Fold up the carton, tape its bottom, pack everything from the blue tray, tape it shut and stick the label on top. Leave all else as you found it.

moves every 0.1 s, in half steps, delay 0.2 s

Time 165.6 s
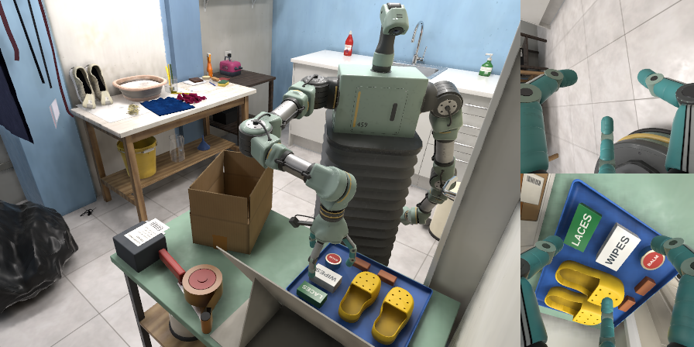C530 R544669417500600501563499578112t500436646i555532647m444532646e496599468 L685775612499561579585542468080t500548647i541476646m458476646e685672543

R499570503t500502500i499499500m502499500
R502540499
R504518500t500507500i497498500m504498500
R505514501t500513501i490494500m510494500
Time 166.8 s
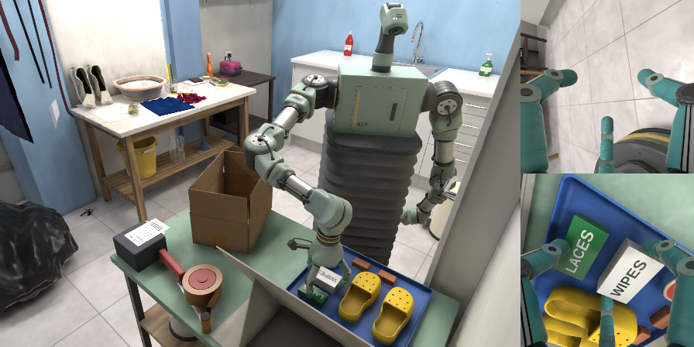C530 R543684415498600497564503577094t500443646i547526647m453527646e499610468 L685775612499561579585542468080t500548647i541476646m458476646e685672542

Rt500515500i481490497m520490497
hold
hold
Ri481496498
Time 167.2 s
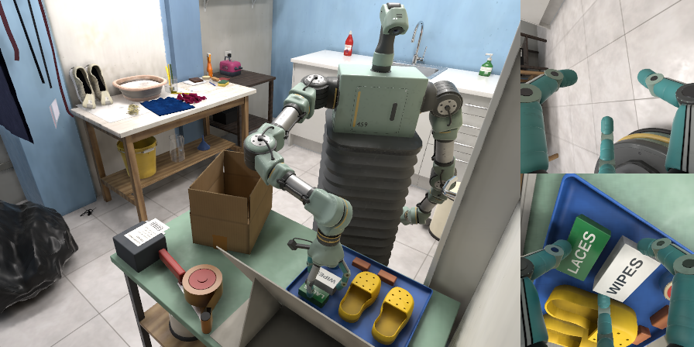C530 R543684415498600497564504577085t500446646i546520646m455519646e499610468 L685775612499561579585542468080t500548647i541476646m458476646e685672542

Rm518496498
hold
hold
hold
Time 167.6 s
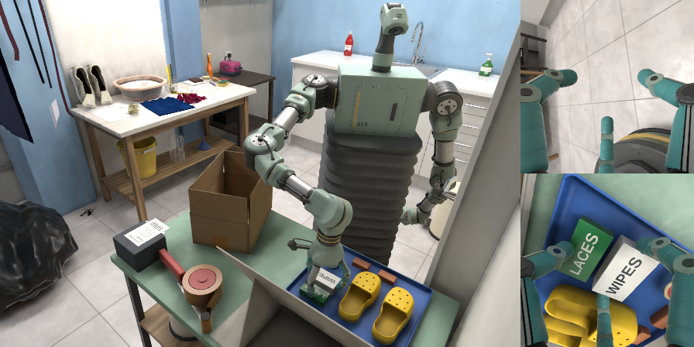C530 R543684415498600497564503577083t500448646i545519646m455519646e499610468 L685775612499561579585542468080t500548647i541476646m458476646e685672542

hold
hold
hold
hold
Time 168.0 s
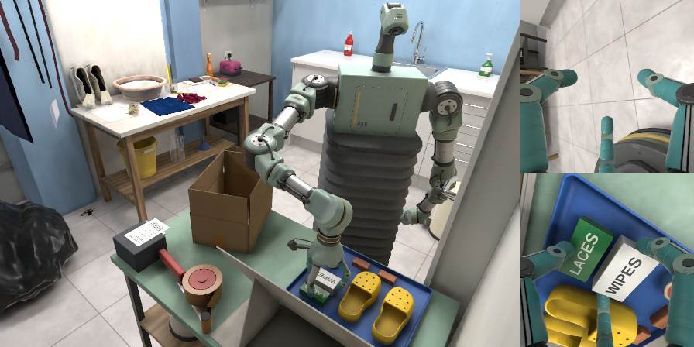C530 R543684415498600497564503577083t500448646i545519646m455518646e499610468 L685775612499561579585542468080t500548647i541476646m458476646e685672542

hold
hold
hold
hold
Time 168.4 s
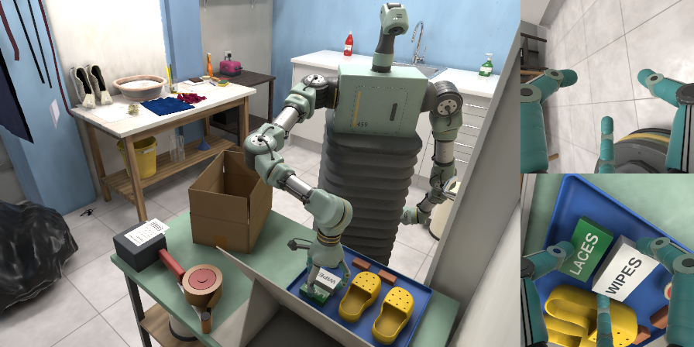C530 R543684415498600497564503577083t500448646i545519646m455518646e499610468 L685775612499561579585542468080t500548647i541476646m458476646e685672542

hold
hold
hold
hold
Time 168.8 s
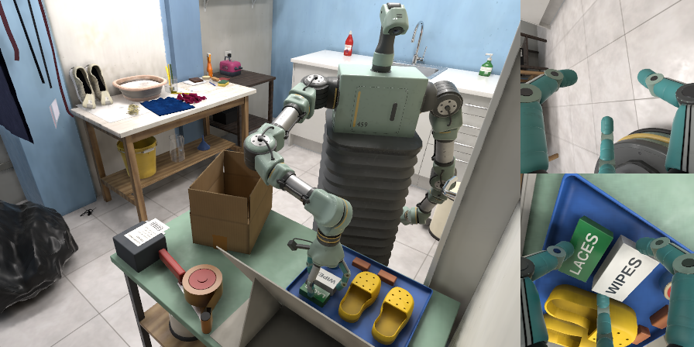C530 R543684415498600497564503577083t500448646i545519646m455518646e499610468 L685775612499561579585542468080t500548647i541476646m458476646e685672542

hold
hold
hold
hold
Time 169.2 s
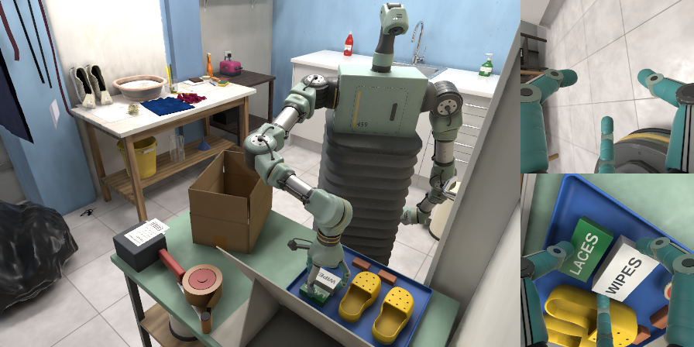C530 R543684415498600497564503577083t500448646i545519646m455518646e499610468 L685775612499561579585542468080t500548647i541476646m458476646e685672542

hold
hold
hold
hold
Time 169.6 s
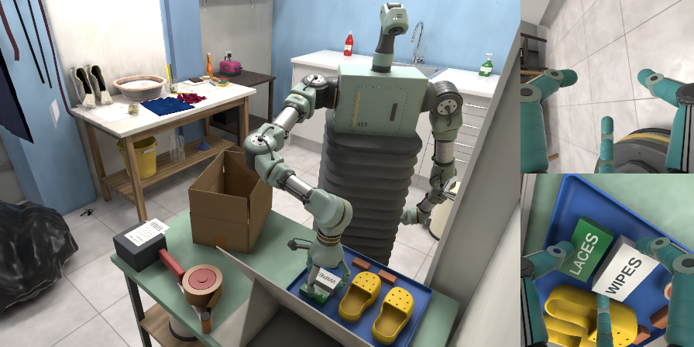C530 R543684415498600497564503577083t500448646i545519646m455518646e499610468 L685775612499561579585542468080t500548647i541476646m458476646e685672542

hold
hold
hold
hold
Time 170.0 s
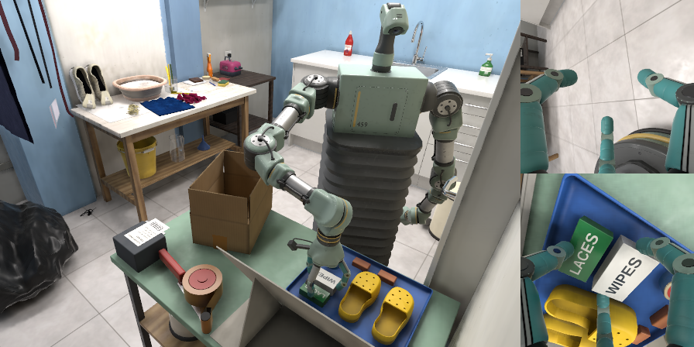C530 R543684415498600497564503577083t500448646i545519646m455518646e499610468 L685775612499561579585542468080t500548647i541476646m458476646e685672542

hold
hold
hold
hold
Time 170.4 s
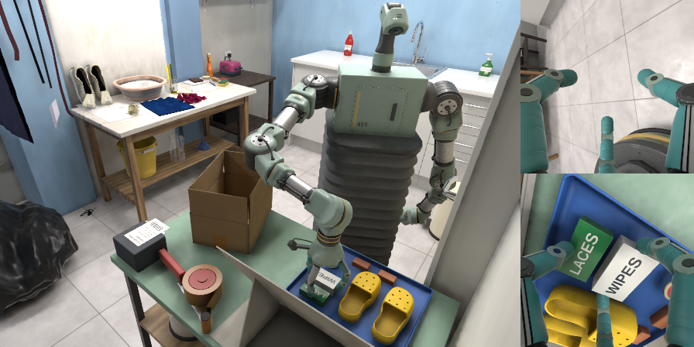C530 R543684415498600497564503577083t500448646i545519646m455518646e499610468 L685775612499561579585542468080t500548647i541476646m458476646e685672542

hold
hold
hold
hold
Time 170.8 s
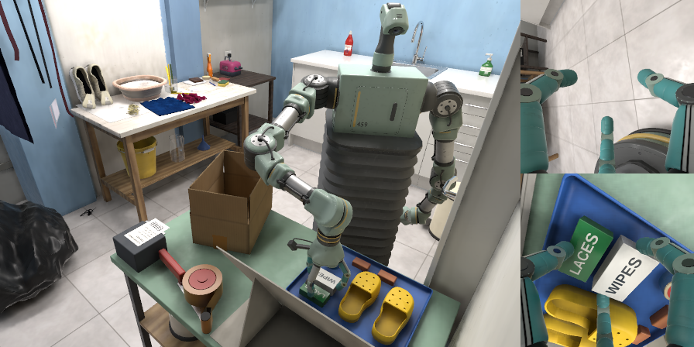C530 R543684415498600497564503577083t500448646i545519646m455518646e499610468 L685775612499561579585542468080t500548647i541476646m458476646e685672542

R503510510
R503500510
R503480512
R493430520507496496500
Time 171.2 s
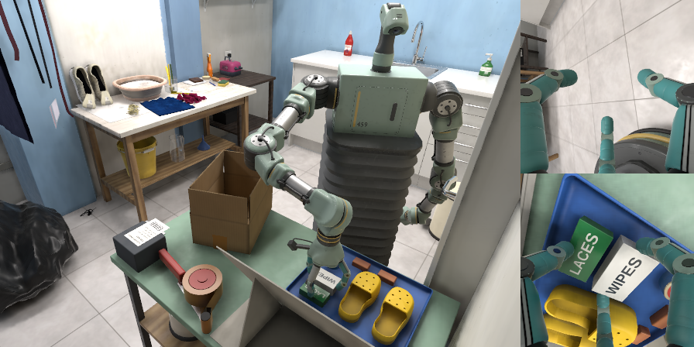C530 R543684415498600497564503577083t500448646i545519646m455518646e499610468 L685775612499561579585542468080t500548647i541476646m458476646e685672542

R479374531505494497500t500500501i497503500m502503500
R457336553502490499500m503504500
R441334577503484501500i495504500m504504500
R428342594502480503500t500499500i494504500m506504500
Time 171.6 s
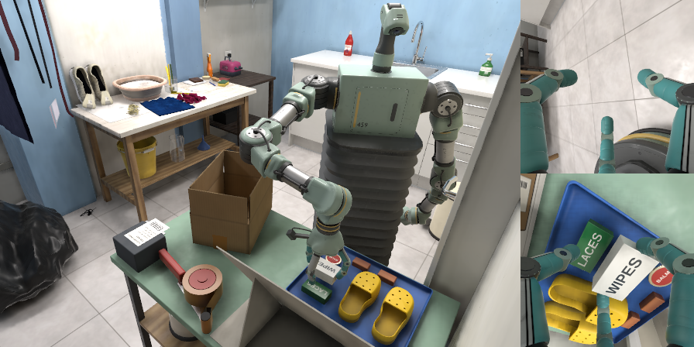C530 R542673418500600500562501579080t500455646i546520646m454519646e496605469 L685774612499561579585543468080t500548647i541476646m458476646e685672542

R421348603505478504500i492503500m507504500
R420350604505478504500i491503500m509504500
R419352606505478504500i490502500m510502500
R413364612504478502500i489500500m511500500
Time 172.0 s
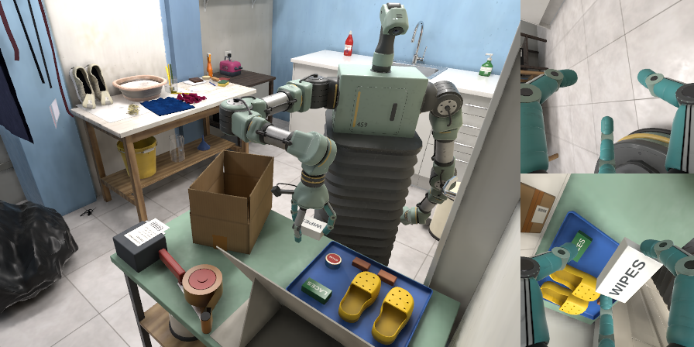C530 R530647433498600500553501585085t500453647i546525647m454525647e482588479 L685774612499561579585542468080t500548647i541476646m458476646e685672543

R407380621504480502500
R396414634504480502500i488498499m512498499
R387446646504482502500i487497499m513497499
R382476654504484502500i486496499m514496499
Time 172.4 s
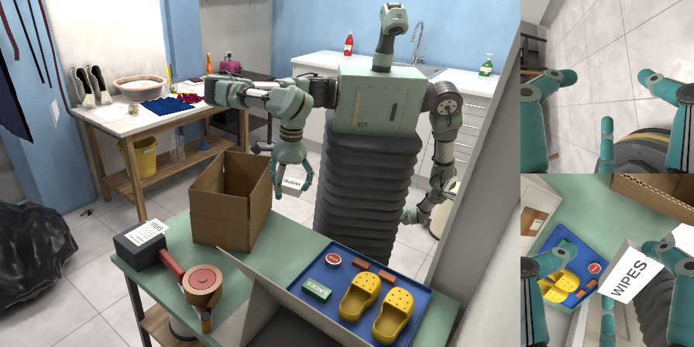C530 R515625451496600501542501591086t500453647i545527647m454527647e469574496 L685775612499561579585542468080t500548647i541476646m458476646e685672543

R379492656502486503500m515496499
R379500656503486505500i485495498m516495498
R388504648502486503500i484495498
R422502607504490502500i483495498m517495498
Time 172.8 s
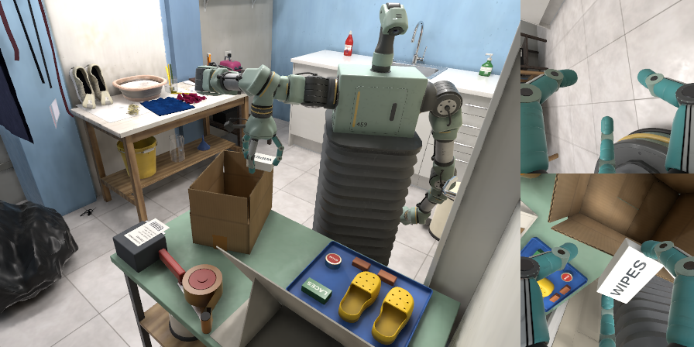C530 R495621475495600501534501594085t500453647i545526647m455526647e458574525 L685774612499561579585542468080t500548647i541476646m458476646e685672542

R460502558i483496498m518495498
Ri482496497
Ri481496497m519496498
Ri480496497m520496497
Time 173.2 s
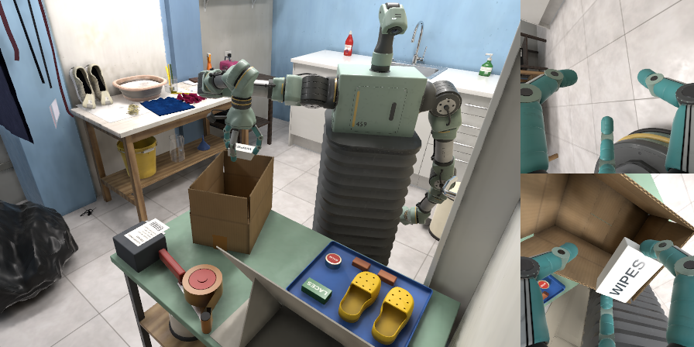C530 R482621492494600501529500596084t500453647i545524647m455525647e455584549 L685775612499561579585542468080t500548647i541476646m458476646e685672542

hold
Ri479497497m521496497
R503502505m522496497
R503536510499500498500i478497497m523496497
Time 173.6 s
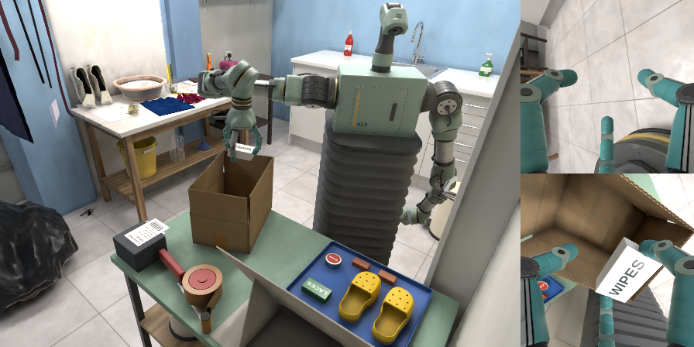C530 R482622491493600502529500596083t500453647i545524646m455524647e455584549 L685774612499561579585542468080t500548647i541476646m458476646e685672542

R504576514
R502608520498500497500i477496497m524496497
R504618523499500494500i476496496m525496496
R504620523
